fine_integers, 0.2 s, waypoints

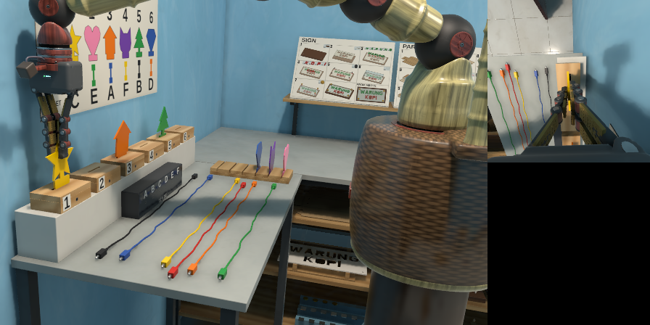R 792 367 218, 0 0 -100, 100 2 0, 4. Base. Camera 206 1171 471, 23 -94 -27, -97 -25 6
79185,36692,21761,21988,22418,24,354,0,0,0

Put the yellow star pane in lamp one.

79316,36686,21432,21997,22425,-2,0,-5,1,1
